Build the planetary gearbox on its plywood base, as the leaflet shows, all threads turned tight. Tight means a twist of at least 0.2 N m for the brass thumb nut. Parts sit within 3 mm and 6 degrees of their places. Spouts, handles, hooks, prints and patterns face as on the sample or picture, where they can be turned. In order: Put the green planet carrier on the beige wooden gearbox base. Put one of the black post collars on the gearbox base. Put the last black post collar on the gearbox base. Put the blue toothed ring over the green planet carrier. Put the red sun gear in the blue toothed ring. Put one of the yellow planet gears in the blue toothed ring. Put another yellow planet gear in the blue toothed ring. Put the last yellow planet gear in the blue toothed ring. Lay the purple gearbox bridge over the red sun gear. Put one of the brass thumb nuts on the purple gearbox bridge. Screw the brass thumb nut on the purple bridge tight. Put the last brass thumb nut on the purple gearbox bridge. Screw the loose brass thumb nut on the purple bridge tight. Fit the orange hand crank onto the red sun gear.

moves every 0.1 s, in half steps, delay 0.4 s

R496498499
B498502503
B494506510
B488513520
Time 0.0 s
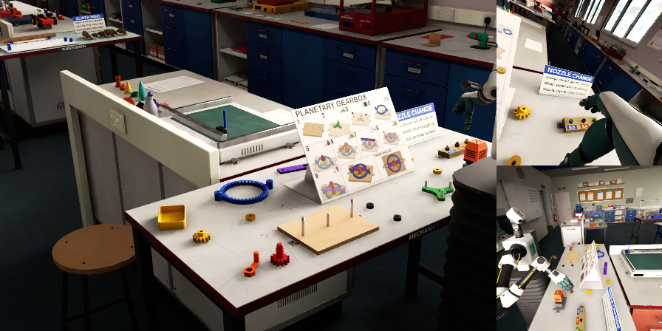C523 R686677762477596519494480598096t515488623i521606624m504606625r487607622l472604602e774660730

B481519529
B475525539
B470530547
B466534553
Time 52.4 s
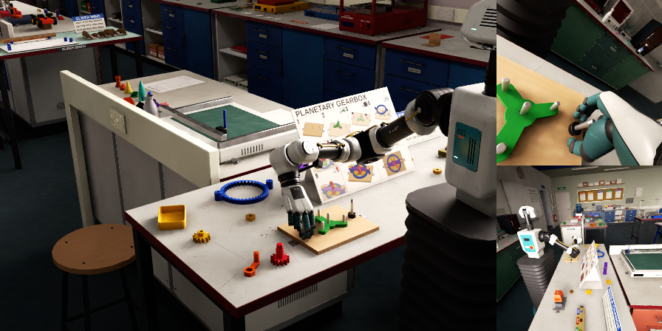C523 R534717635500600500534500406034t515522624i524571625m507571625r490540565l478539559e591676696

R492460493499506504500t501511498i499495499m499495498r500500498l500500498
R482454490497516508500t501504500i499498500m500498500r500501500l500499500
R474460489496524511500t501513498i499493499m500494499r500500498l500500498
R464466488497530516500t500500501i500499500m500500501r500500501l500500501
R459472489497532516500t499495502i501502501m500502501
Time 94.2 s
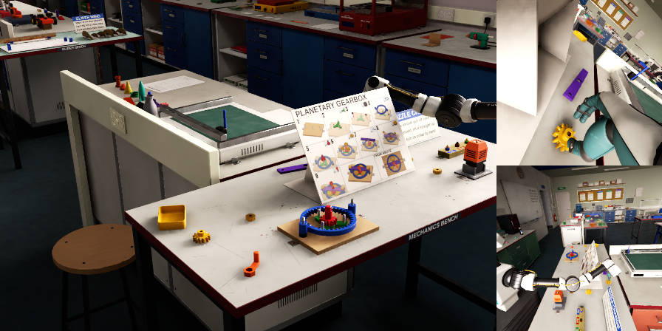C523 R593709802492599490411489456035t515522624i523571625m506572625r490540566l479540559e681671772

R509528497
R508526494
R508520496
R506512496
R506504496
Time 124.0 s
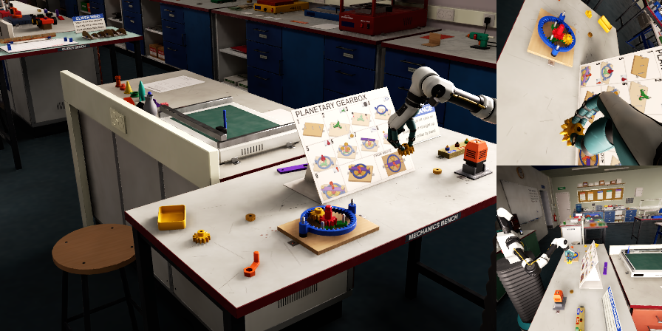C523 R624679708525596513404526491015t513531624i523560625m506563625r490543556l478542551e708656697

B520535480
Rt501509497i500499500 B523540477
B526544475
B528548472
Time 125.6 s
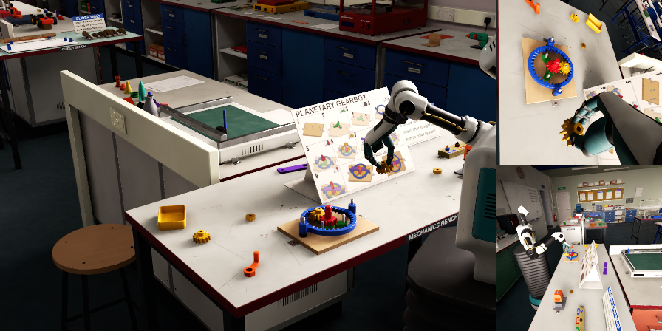C523 R594679667528596504406527522015t514532624i523560625m506563625r490543556l478542551e672655633

B529550471
B527546474
B524541476
B521536479
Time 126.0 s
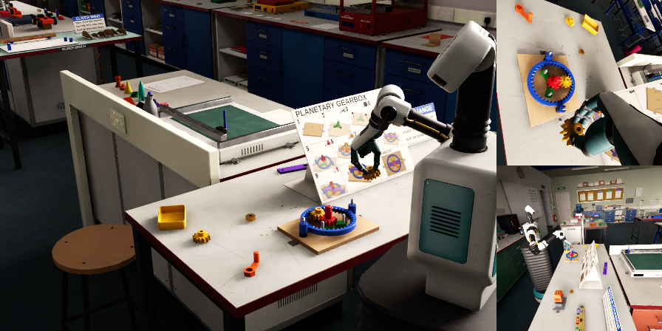C523 R583679659529596502408527530015t514532624i523560625m506563625r490543556l478542551e657655615

B518530483
B514524486
B510518489
B506511493
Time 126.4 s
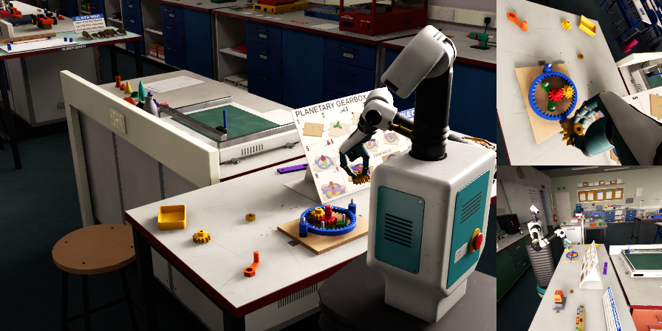C523 R575679652529596500411527537015t514532624i523560625m506563625r490543556l478542551e645655603

B503505497
hold
hold
hold
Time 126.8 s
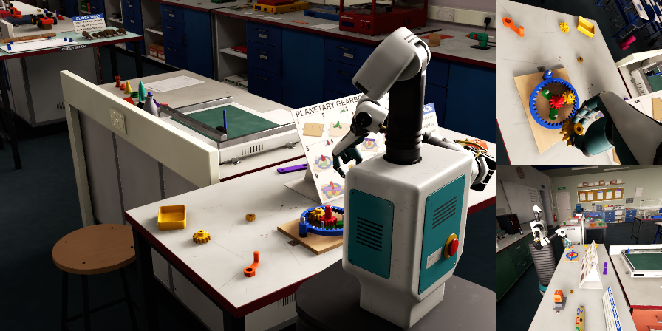C523 R570679650529596499412527540015t514532624i523560625m506563625r490543556l478542551e639655598

hold
hold
hold
hold
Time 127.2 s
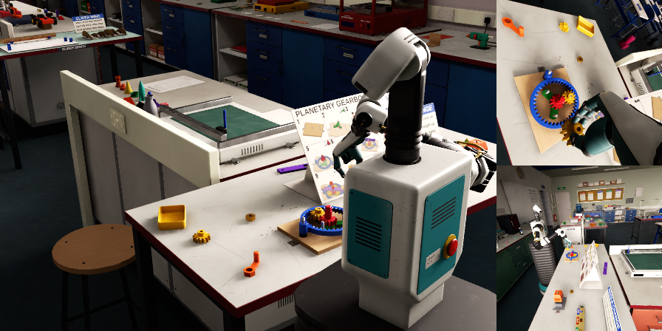C523 R571679650528596499412527540015t514532624i523560625m506563625r490543556l478542551e639655598

hold
R487504489501498504500
R473512480502496507500
R459522470501494511500
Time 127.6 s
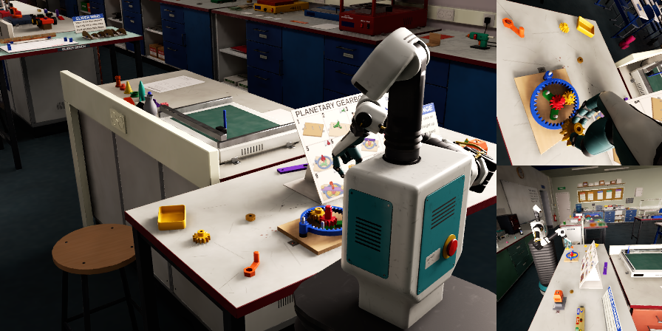C523 R571679649529596499412527540015t514532624i523560625m506563625r490543556l478542551e639655598

R451530465497492516500
R446538461496490518500
R444544460494488519500
R449548470496488520500
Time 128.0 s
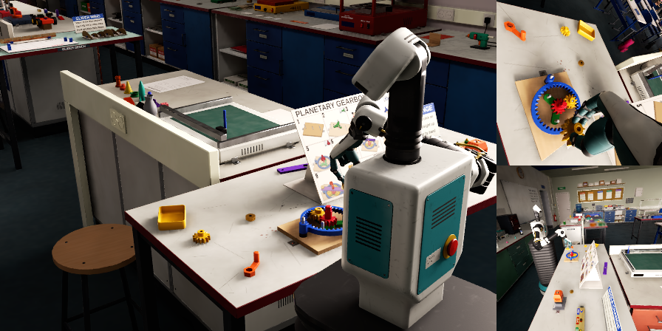C523 R565683645523597500409521537015t514532624i523560625m506563625r490543556l478542551e639658597

R456548481498488518500
R468544489501490515500
R475538494502492513500
R484528497503496509500
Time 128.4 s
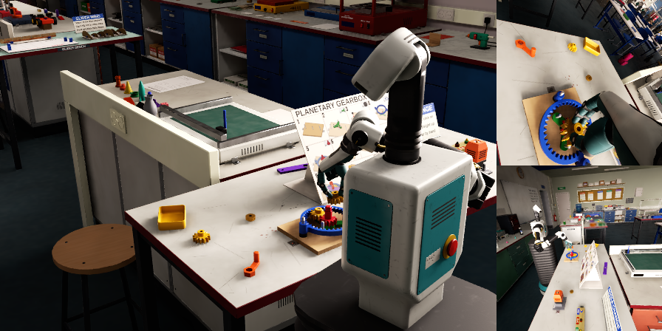C523 R554693639509600498405510529015t514532624i523560625m506563625r490543556l478542551e635668593

R488518498502496507500
hold
hold
hold
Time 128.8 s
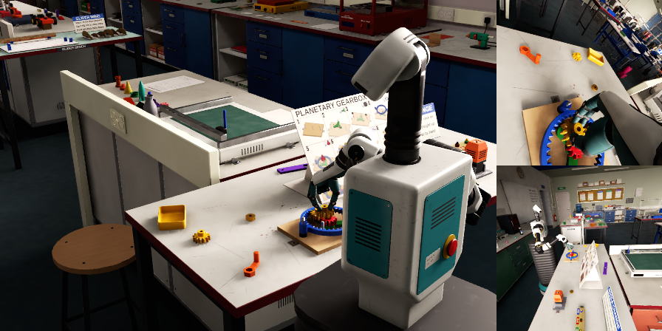C523 R549700638502600499403502524015t514532624i523560625m506563625r490543556l478542551e633675589

R499498497
R499502497502498501500
R499506497502494501500
R501506498499492502500
R501508498499494502500
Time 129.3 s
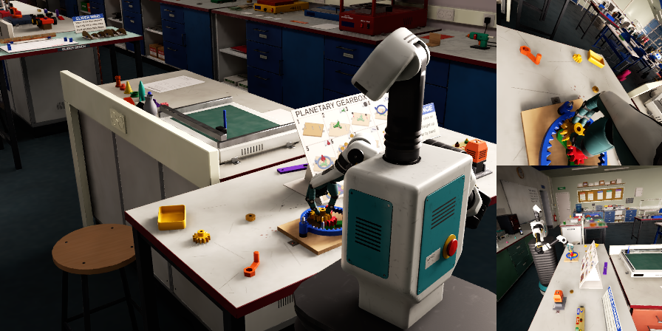C523 R548701638500600500403500523015t514532624i523560625m506563625r490543556l478542551e633676588

R500508500500496500500
R499508497
R497508497
R499510497
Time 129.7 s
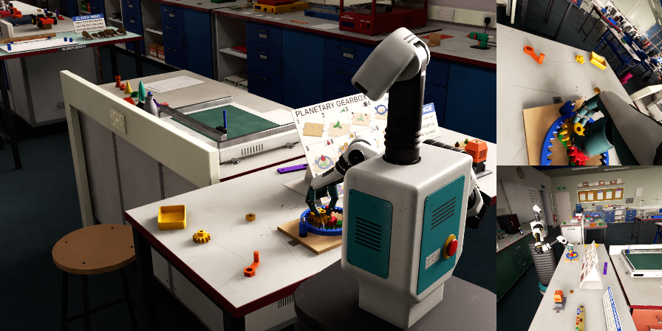C523 R549703638499600500402499519015t514532624i523560625m506563625r490543556l478542551e634675588

R498508499
R498508499
R498508499
R499510497
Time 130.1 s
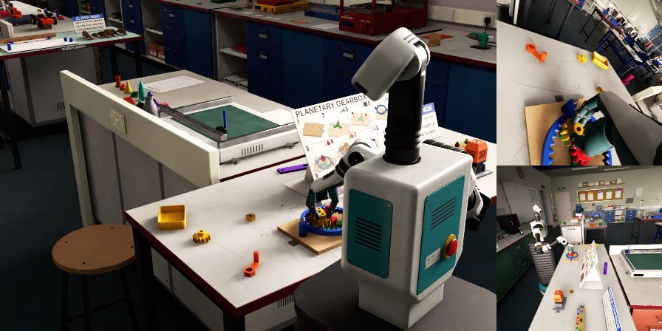C523 R549706638499600500402499518015t514532624i523560625m506563625r490543556l478542551e633677587

R499510497
R499510497
R498508499
R498508499
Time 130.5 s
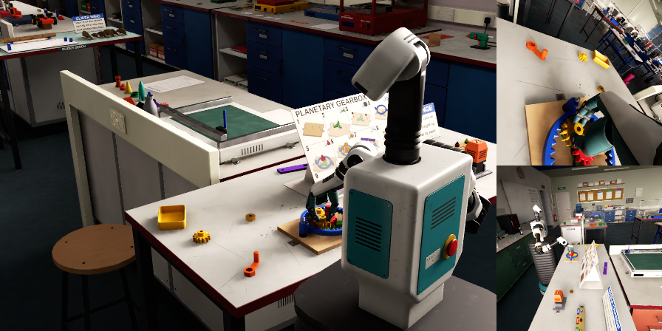C523 R549708638499600500402499518015t514532624i523560625m506563625r490543556l478542551e633679586

hold
hold
hold
Rt500504499m500496498
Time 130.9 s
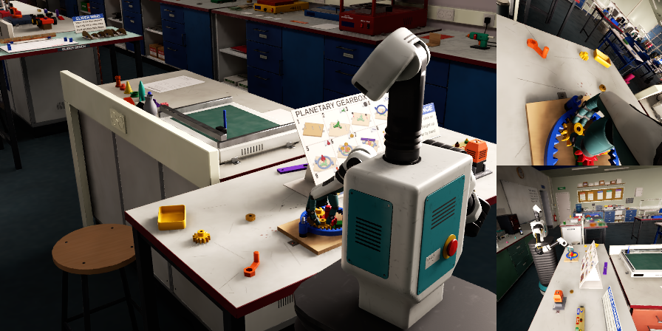C523 R549710638499600500402499518015t514531624i523560625m506563625r490543556l478542551e632680585

Rt499500500i500499500m500499500
Rt500498500i500502500m500502500
Rt500496500i500505500m500504500
Rt500494500i500509500m500507500r500499502l500499501
Rt501494500i500508500r500497503l500500503
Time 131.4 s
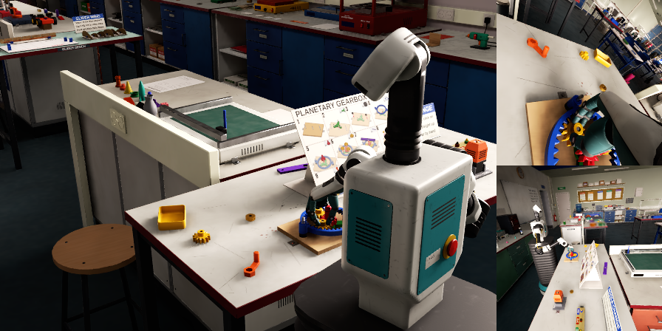C523 R549711638499600500402499518016t514531624i523560625m506563625r490543556l478542551e632680585

Rt501496500m500503500r500498506l500499503
Rm500501500r500499504l501497504
Rt501500500r500500503l501498505
Rr500500502l500500503
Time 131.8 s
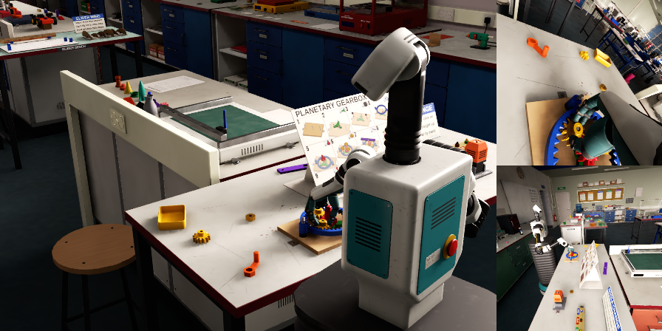C523 R549711638499600500402499518029t514525624i523568625m506569625r490541558l478541552e632680585

R499496497t500501500r500500502l500501503
Rr500500502l500500502
Rr500500502
Rr500500502
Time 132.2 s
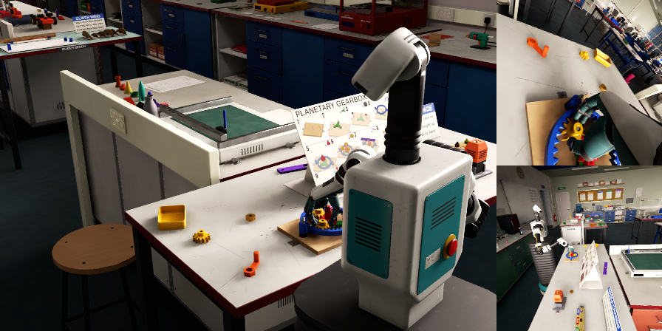C523 R549711638499600500402499518031t515524624i523570625m506570625r490540562l479539558e632680585

hold
R496486499502500501500t500498500i500502500m500502500
R494468498
R482450504507500504500
R461440510514502509500
R435448519521504513500
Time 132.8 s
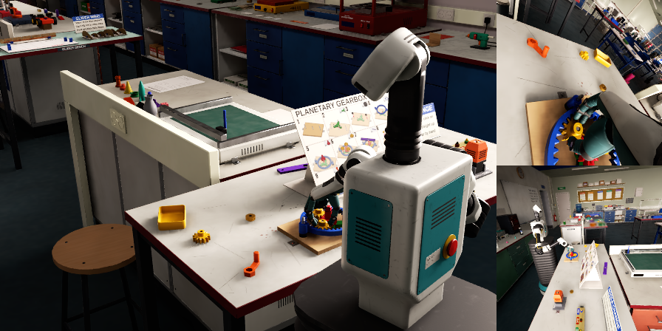C523 R549710638499600500402499518031t515524624i523570625m506570625r490540566l478539559e632680585

R412466524526504517500
R398484527532506519500
R396496529532508519500
R396504529530510516500
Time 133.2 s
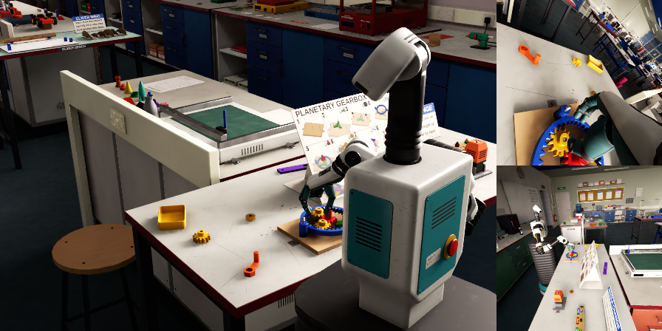C523 R539699642492599512402490519035t515522624i523572625m506572625r490540566l478539559e625682586

R394506528527514515500
R393508519518514510500
R388508507507514504500
R388508495495512496500
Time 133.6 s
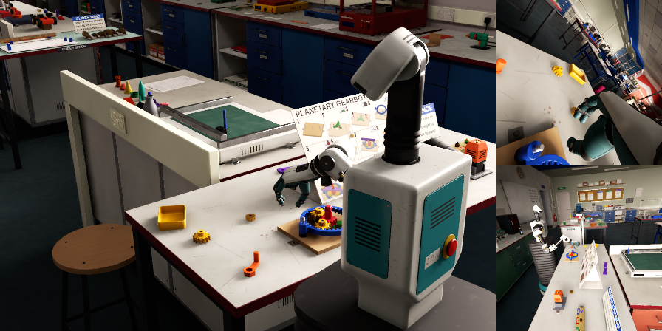C523 R517698649481593532406473521035t515522624i523572625m506572625r490540566l478539559e597696577

R388510482484510491500
R391510472477508488500
R394510465473506487500
R400510465471506486500
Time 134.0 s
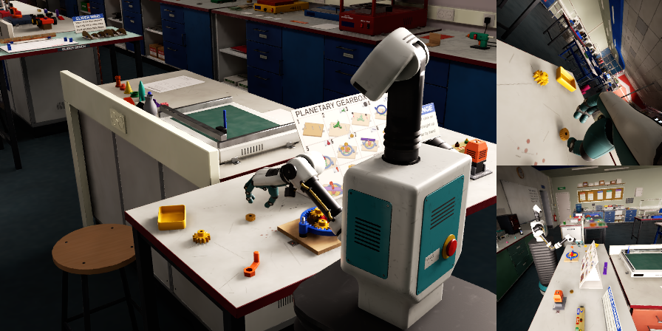C523 R494700650483592535409472529035t515522624i523572625m506572625r490540566l478539559e568696569

R408508467472506489500
R420506469474506489500
R437506475480506491500
R452504480485504495500
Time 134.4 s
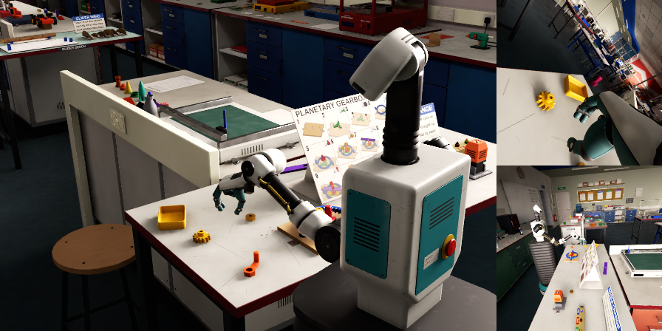C523 R475703644492598519408486537035t515522624i523572625m506572625r490540566l478539559e547683568

R467502485491504497500
R482498490494502498500
R494498494
hold
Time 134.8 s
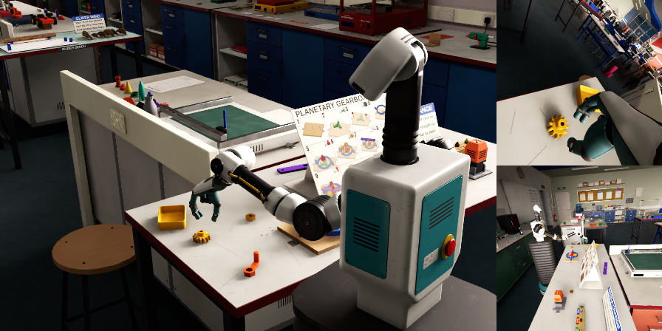C523 R461705639499600503409498542035t515522624i523572625m506572625r490540566l478539559e537670571

hold
hold
hold
hold
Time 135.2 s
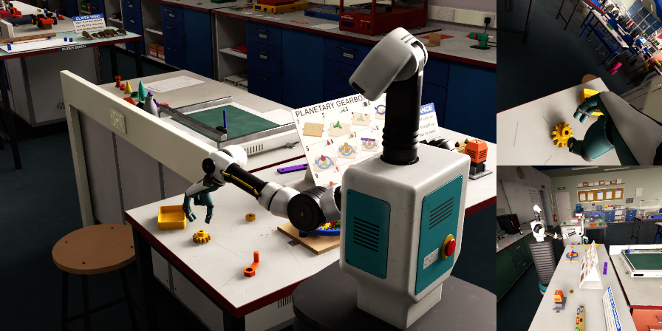C523 R459706638500600500409500542035t515522624i523572625m506572625r490540566l478539559e535667572

R502496494
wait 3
R501514498
R499532497
R501544496
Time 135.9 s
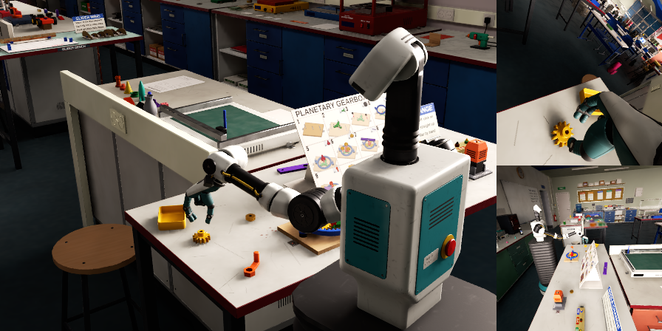C523 R459706638500600500409500542035t515522624i523572625m506572625r490540566l478539559e535668571

R501540496
R501530496
R499520497
R499508497
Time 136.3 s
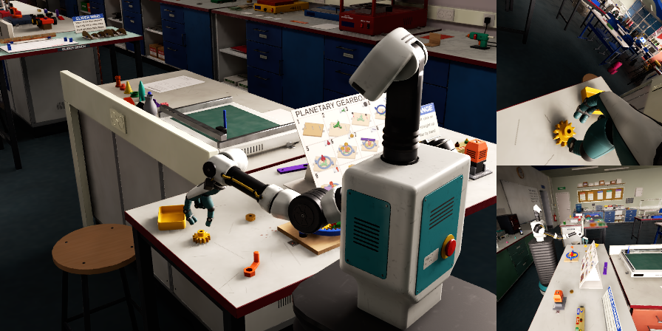C523 R459710638500600500409500542035t515522624i523572625m506572625r490540566l478539559e536669571

hold
hold
R501500496498500499500t500512500i500489500m500488500
hold
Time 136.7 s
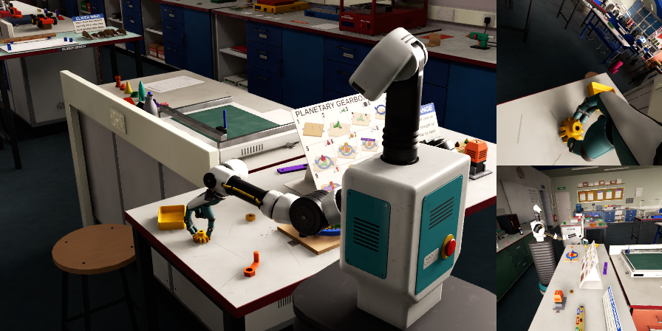C523 R459717638500600500409500542034t515522624i523571625m506571625r490540566l478539559e536669571

Rt500506500i500488500m500488500
Rt501502499i500501500m500501499
Rt501505498i500502499m500502499r500501498l501500498
Rt501509497m500501499r500500497
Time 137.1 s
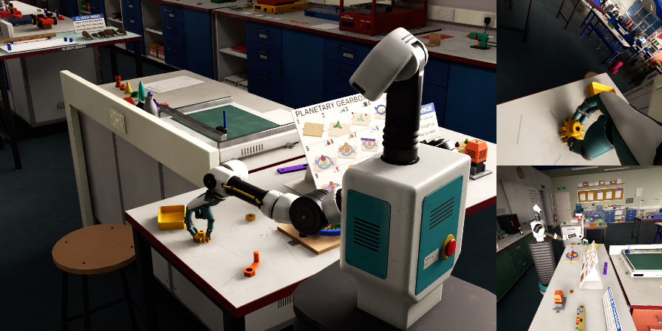C523 R459717638500600500409500542021t515528625i523564625m507563626r490540566l478539559e536669572

Ri500500499m500499499l501501497
Rt500507498i499496499m499495498r500500497
Rt500506499r500500497l501500498
Rm500495499l500500498
